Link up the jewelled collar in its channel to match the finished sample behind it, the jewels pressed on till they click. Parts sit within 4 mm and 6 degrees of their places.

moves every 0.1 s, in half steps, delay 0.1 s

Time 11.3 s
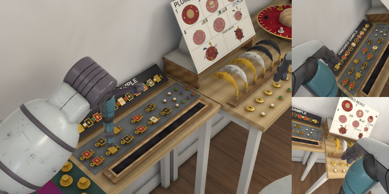C540 R598657436500600500475500597119t521486652i530630654m506630655e705655384 L466661413500600500525500403119t522514652i530370654m506370654e400656314

hold
B501499502
B503495506
B507490513
B511485520
B514480527
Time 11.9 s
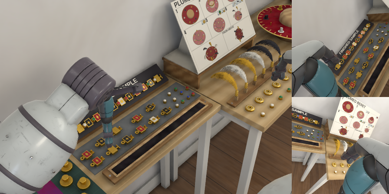C540 R597657438500600500474500596119t521486652i530630654m506630655e705655387 L465661413500600500527500404119t522514652i530370654m506370654e401656313

B517476533
B520472538
B523469543
B525466547
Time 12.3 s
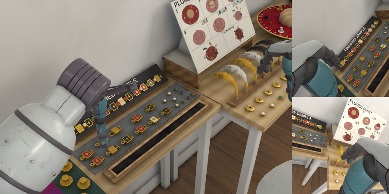C540 R589657448500600500465500594119t521486652i530630654m506630655e700655407 L459661412500600500535500406119t522514652i530370654m506370654e404656306

B527464550
B528462551
B528461552
B528461553
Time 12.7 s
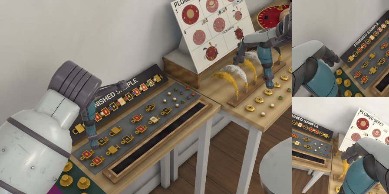C540 R576657461500600500454500589119t521486652i530630654m506630655e690655438 L452661409500600500546500411119t522514652i530370654m506370654e411657297

B528462553
B528464551
B526465548
B524468544
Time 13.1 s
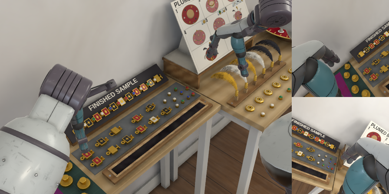C540 R559657475500600500442500581119t521486652i530630654m506630655e675655469 L444661405500600500559500419119t522514652i530370654m506370654e420657288

B521471540
B519474535
B516478530
B512483524
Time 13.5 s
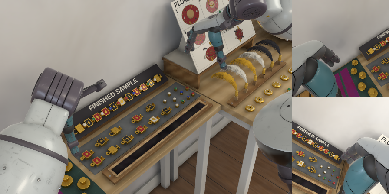C540 R543657485500600500432500573119t521486652i530630654m506630655e660655491 L437661401500600500568500427119t522514652i530370654m506370654e427657282

B508488517
B505492510
hold
hold
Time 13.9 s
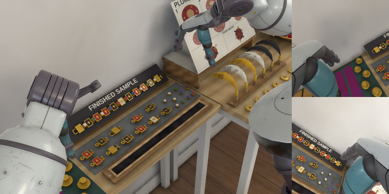C540 R534657488500600500427500569119t521486652i530630654m506630655e652655501 L434661399500600500573500432119t522514652i530370654m506370654e431657280

hold
hold
hold
hold
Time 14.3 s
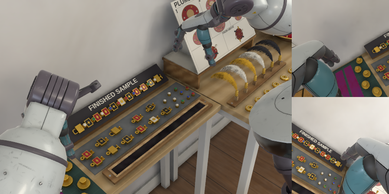C540 R534657488500600500427500569119t521486652i530630654m506630655e652655501 L434661398500600500573500432119t522514652i530370654m506370654e431656280

hold
Ri498500500m500485500
Ri495500500m500452488
Ri493500499m502431459
Ri494500499m503443442
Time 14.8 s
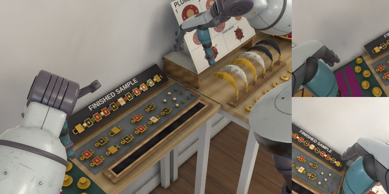C540 R534657488500600500427500569113t521486652i528629654m506611653e652655501 L434661399500600500573500432119t522514652i530370654m506370654e431656280

Rm503472452
hold
hold
hold
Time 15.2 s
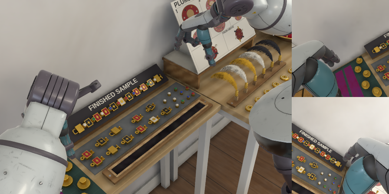C540 R534657488500600500427500569085t521486652i522629653m509554595e652655501 L434661399500600500573500432119t522514652i530370654m506370654e431656280

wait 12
R490500497t500503501i499489502 L501500498
R479500494501500502500t500506501i499486502 L499498496
R457500489t500510501i500485501 L498498493
R440504486499502504500t500511500i500488500 L497496489
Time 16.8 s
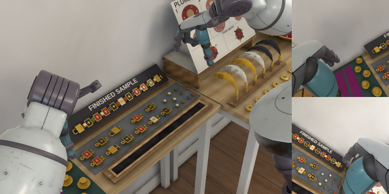C540 R533657488500600500427500569081t522487652i521623654m509554593e650655501 L434661398500600500573500432119t522514652i530370654m506370654e431656279

R424512482497502503500t500511500i500489500 L496494484
R416520480497502503500t500510500i500489500 L495492480
R414530479497502503500t500511500i500489500 L495492478
R414538479497504503500t500511500i500489500 L497492474
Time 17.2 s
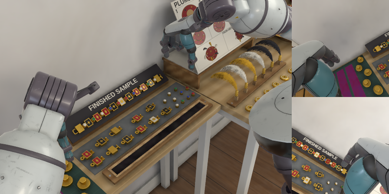C540 R518659484497600499428499570056t522503653i521605654m509554593e636655504 L433660395500600500573500432119t522514652i530370654m506370654e432656277

R414548479497502503500t500512500i501489500e430512506 L495490474
R414554479499502504500t500511500i501489500e431516504 L495490472
R414560479499502504500t500511500i501496500 L493490471
R414566479497502503500t500510500i500496500 L495490472
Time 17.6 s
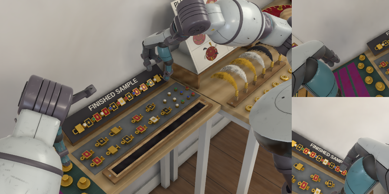C540 R502667480496600497429500571038t522515653i522593654m509554593e620658505 L433658391500600500573500432119t522514652i530370654m506370654e433656272

R414568479497502505500t500510500 L495488474
R414574479t500505499i501491499m500500498 L497490474
R414578479498502506500t500498500i500500501m500501500 L496492476
R414582479498504506500t500499500i500500501 L495492480
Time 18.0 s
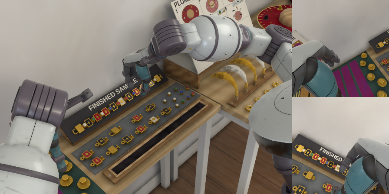C540 R483682475494600495431500572022t521528653i522587654m509554593e605664504 L432656385500600500573500432119t522514652i530370654m506370654e435656267

R420586481t500503500i500498500m500500501 L496494482
R428590483499502504500t501517497i502484496m500500497 L497494487
R447598488t500502500i500501499m500499500 L498496491
R467598493499502504500t500498501i499506501m500500501 L499498496
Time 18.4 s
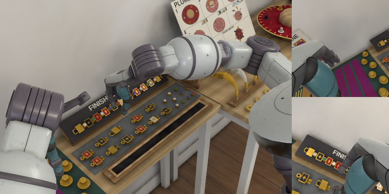C540 R468697471492600494432499573021t522528653i523585655m509555593e592673501 L431654381500600500573500432119t522514652i530370654m506370654e436656264

R484568498 L501498498
R496528499499500502500
hold
L501500498
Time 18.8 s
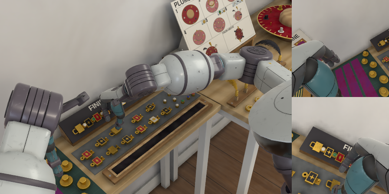C540 R462713470491599493432499573021t522529653i522587655m509554593e590680500 L431654380500600500573500432119t522514652i530370654m506370654e436656263

hold
R499500502
hold
hold
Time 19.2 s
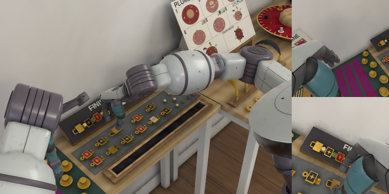C540 R462713469491599493432499573021t522529653i522587655m509554593e590680500 L431654380500600500573500432119t522514652i530370654m506370654e437656263

hold
R502522501
R504544501
R504550501
R500534500t500503500i500497500
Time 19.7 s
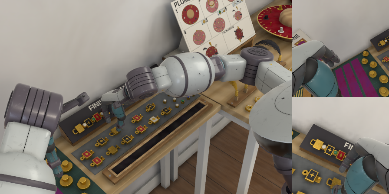C540 R462716470491599493432499573021t522529653i522587655m509554593e591682500 L431654380500600500573500432119t522514652i530370654m506370654e437656263

R500520500t500506500i501494500
R500514500t500506500i501494500
R500508500t500505500i501494500
Rt500499500i501494500
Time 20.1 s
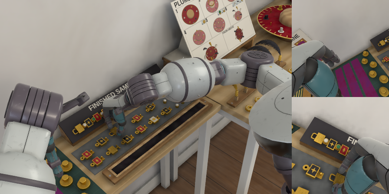C540 R463722470491599493432499573014t522534653i523582655m509554593e592685500 L431654380500600500573500432119t522514652i530370654m506370654e437656263

Rt500503499i500496499m500500499
Rt500506498i500494498m500500497
Rt501511497i501491497m500499496
Ri501492498m500499496
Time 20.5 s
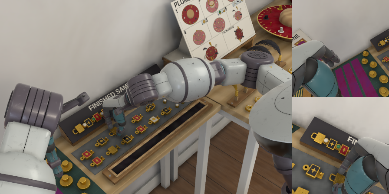C540 R462723470491599493432499573013t522533653i523580655m509555592e592685499 L431654380500600500573500432119t522514652i530370654m506370654e437656263

Rt501510498i502491498m500500496
Ri501491498m500500496
Rm500500496
R500496500
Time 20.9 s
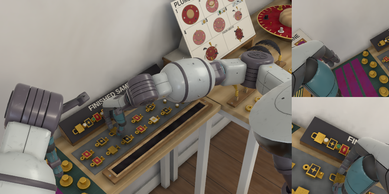C540 R463723470491599493432499573012t522535653i524580655m509554588e592685499 L431654380500600500573500432119t522514652i530370654m506370654e437656263

R500488500m500500496
R500474500
R500462500m500500496
R502456492
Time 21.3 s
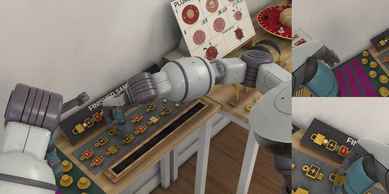C540 R463721470491599493432499573012t522535653i523580655m509554583e591684500 L431654380500600500573500432119t522514652i530370654m506370654e437656263

R504456478m500501497
R507466452
R510482422501502498500
R514494394
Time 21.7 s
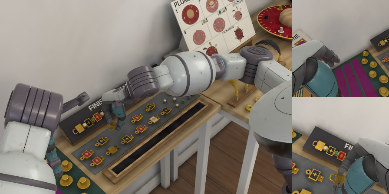C540 R463712465491599493432499573012t522535653i523580655m509555579e589680500 L431654380500600500573500432119t522514652i530370654m506370654e437656263

R516500378501504498500
R517504374
R515510380500502500500
R513518404
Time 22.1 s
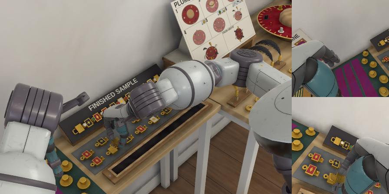C540 R467712442491599494434499575012t522535653i523580655m509555579e579681496 L431654380500600500573500432119t522514652i530370654m506370654e437656263

R509522434498502499500e463504484
R503518464e479490492
R502508486
R501502496
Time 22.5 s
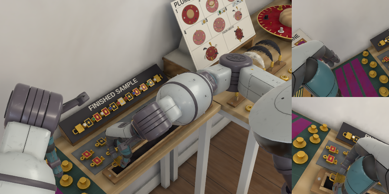C540 R469716427490599494435499576012t522535653i523580655m509555579e571682493 L431654380500600500573500432119t522514652i530370654m506370654e437655263

hold
hold
R500504500500494500500
R502508499500488500500
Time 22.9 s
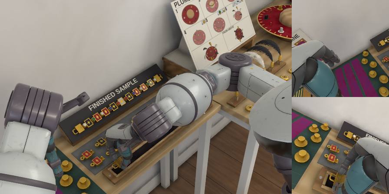C540 R469716427491599493434499576012t522535653i523580655m509555579e571681493 L431654380500600500573500432119t522514652i530370654m506370654e437655263

R502512499
R502514501t501507498i501493498m500501500
R500516500t500502500i500498500m500501500
R500514500t500499500i500501500m500499500
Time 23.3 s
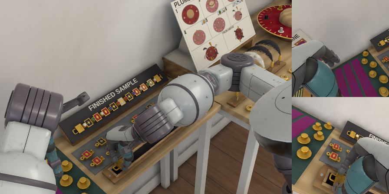C540 R470718427491599493431499572012t522535653i523580655m509555579e573682493 L431654380500600500573500432119t522514652i530370654m506370654e437655263

R500508500m500499500
Rt500499500i500501500
Rt500499500i500501500
Rt500497500i499503500
Rt500496500i499505500m500500504
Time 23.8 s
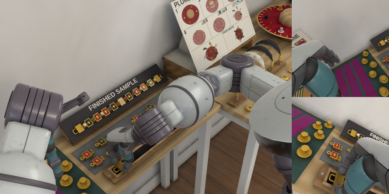C540 R470720427491599493431499572015t521533653i523582655m509555579e573683494 L431654380500600500573500432119t522514652i530370654m506370654e437655263

Rm500500507
Rm500499510
R501500498m500499509
Rm499500506
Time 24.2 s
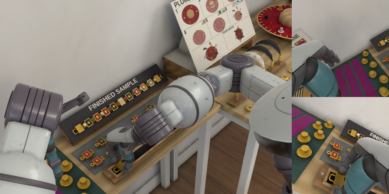C540 R470720427491599493431499572020t521529653i522587655m509554587e573683493 L431654380500600500573500432119t522514652i530370654m506370654e437655263

hold
Rm500501502
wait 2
R500490500
R499480502
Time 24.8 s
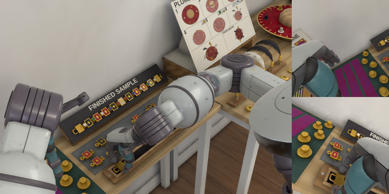C540 R470720427491599493431499572021t521529653i522587655m509554592e573683493 L431654380500600500573500432119t522514652i530370654m506370654e437655263

R495466509
R488462522
R474468545
R462484566500502500500
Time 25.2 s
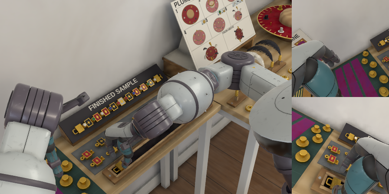C540 R469714428491599493431499572021t521529653i522587655m509554592e573680494 L431654380500600500573500432119t522514652i530370654m506370654e437655263

R451496582500504500500
R448500588500504500500
R450506586500504500500
R456512579
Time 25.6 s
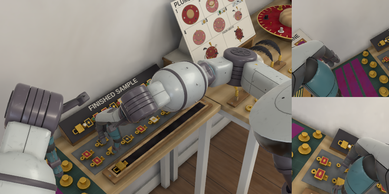C540 R459712443492599493432500573021t521529653i522587655m509554592e575678495 L431654380500600500573500432119t522514652i530370654m506370654e437655263

R468518560
R480520538501502502500
R490514516
hold
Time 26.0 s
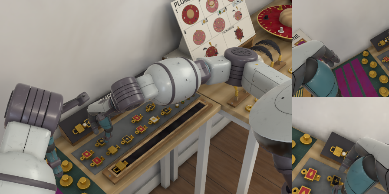C540 R452715456492599493433500574021t521529653i522587655m509554592e575678495 L431654380500600500573500432119t522514652i530370654m506370654e437655263

R500500500
hold
hold
R498516499
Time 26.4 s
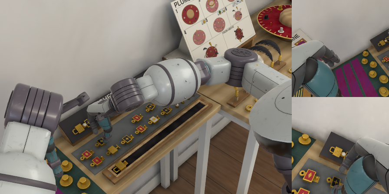C540 R452716456491599493433499575021t521529653i522587655m509554592e576679495 L431654380500600500573500432119t522514652i530370654m506370654e437655263

R496528501501500498500
R496534499
R498526499t500501500i500496499
R500520500t500505500i501493500
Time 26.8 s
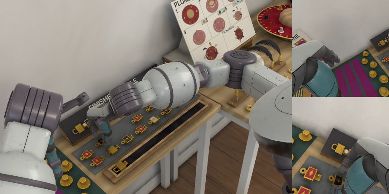C540 R451721456492599494433499575021t521529653i522587655m509554592e575681495 L431654380500600500573500432119t522514652i530370654m506370654e437655263

R499512502
R500508500t500504500i501495500
Rt500501500i501494500
Rt500502500i500496499
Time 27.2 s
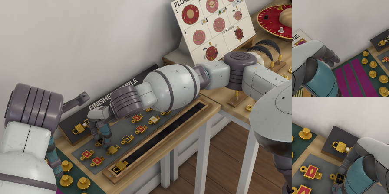C540 R451723457491599494433499575014t521533653i523581655m509554592e575682495 L431654380500600500573500432119t522514652i530370654m506370654e437655263

Rt501505499i501492498m500500498
Rt501509498i502490497m500499496
hold
R500504500t501509498i501490498m500500496
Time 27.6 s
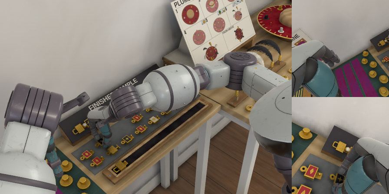C540 R451723456492599494433499575012t521534653i524579655m509554590e575682495 L431654380500600500573500432119t522514652i530370654m506370654e437655263

Rt501509498m500500496
hold
R500500500m500500496
R500490500
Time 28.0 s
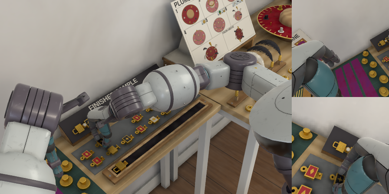C540 R451723456492599494433499575012t521533653i523579655m509554585e575682495 L431654380500600500573500432119t522514652i530370654m506370654e437655263

R500476500t501510498m500500496
R500462500
R505456495m500501497
R514456487
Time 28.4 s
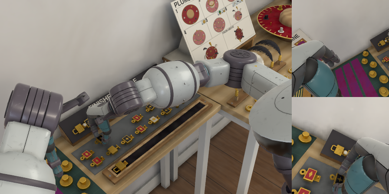C540 R451717456492599494433499575012t521533653i523579655m509554581e575680495 L431654380500600500573500432119t522514652i530370654m506370654e437655263

R529466475
R546482458m500501498
R563496442
R572500432500502500500
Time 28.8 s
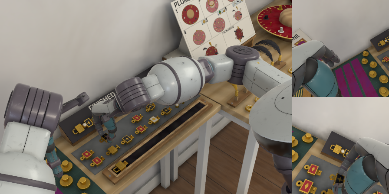C540 R458712450491599494433499575013t521534653i523579655m509556579e577677496 L431654380500600500573500432119t522514652i530370654m506370654e437655263

R574504433
R571512436
R557518449
R539522463
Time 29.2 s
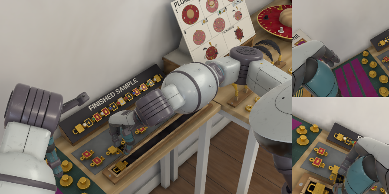C540 R471713439490599494434498575013t521534653i523579655m509556578e580678497 L431654380500600500573500432119t522514652i530370654m506370654e437655263

R520518478
hold
R502502499
hold
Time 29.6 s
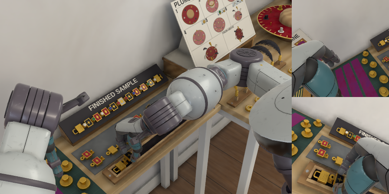C540 R477716434491599494434499575013t521534653i523579655m509556578e581680497 L431654380500600500573500432119t522514652i530370654m506370654e437655263

hold
R499504502501498498500
R498508501
R498514501501498498500
R500516500t501508498i501493498
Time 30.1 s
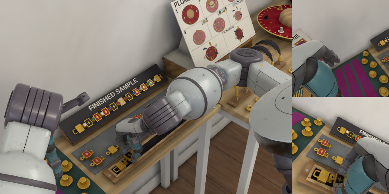C540 R477717434492600494433499575013t521534653i523579655m509556578e581680497 L431654380500600500573500432119t522514652i530370654m506370654e437655263

R500514500t500503499i500498499
R500512500t500499500i500501500
hold
Rt500499500
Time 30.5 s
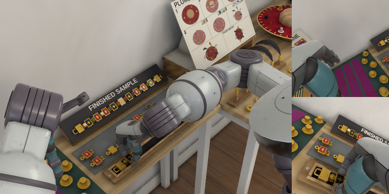C540 R477720434493600494433500574015t521533653i523580655m509556578e581682497 L431654380500600500573500432119t522514652i530370654m506370654e437655263

Rt500499500i500501500
Rt500497500i499503500
Rt500494500i499508500m500499504
Rt500496500i499506500m500498508
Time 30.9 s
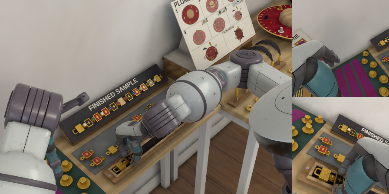C540 R477720434493600494433500574017t521531653i523581655m509556578e581682497 L431654380500600500573500432119t522514652i530370654m506370654e437655263

Rt501499500m500499510
Rm500499509
R500496500m500500503
R501486498t500501500m499500503
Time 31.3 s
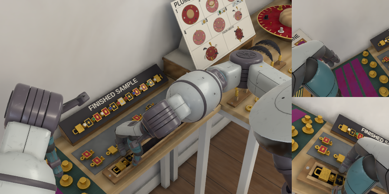C540 R477720434493600494433500574022t521528653i522587655m509554588e581682497 L431654380500600500573500432119t522514652i530370654m506370654e437655263

R492474498m499500503
R481464501
R460466504m500501502
R432478507500498500500
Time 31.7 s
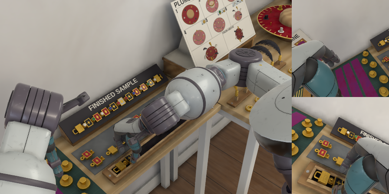C540 R476717434493600494433500574021t522529653i522588655m508554591e580680497 L431654380500600500573500432119t522514652i530370654m506370654e437655263

R413494508
R405504508499498502500
R417512507
R443518505
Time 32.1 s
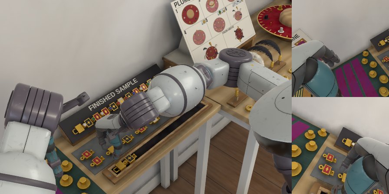C540 R462713435493600494432500574022t522529653i522588655m508554593e569677493 L431654380500600500573500432119t522514652i530370654m506370654e437655263

R470518504
hold
hold
R500500500499500502500
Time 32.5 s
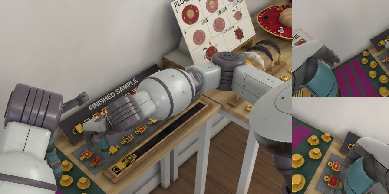C540 R451716436493600494432499573022t522529653i522588655m508554593e564679490 L431654380500600500573500432119t522514652i530370654m506370654e437655263

hold
R500502500
R496514499
R494528498
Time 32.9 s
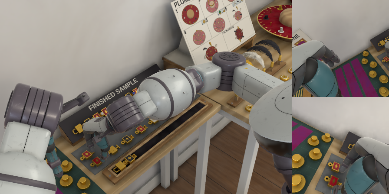C540 R451716436492599494432499573022t522529653i522588655m508554593e565679490 L431654380500600500573500432119t522514652i530370654m506370654e437655263

R494532498
R498528499t500501500i501496499
R500520500t500505500i501493500
R500514500
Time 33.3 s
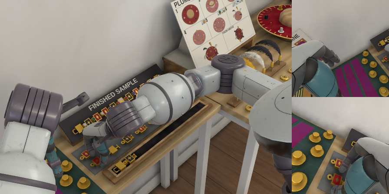C540 R450721435492599494432499573021t522529653i522587655m508554593e564682490 L431654380500600500573500432119t522514652i530370654m506370654e437655263

Ri500495500
R500506500t500504500i501494500
Rt500499500i501493500
Rt500502500i501496499
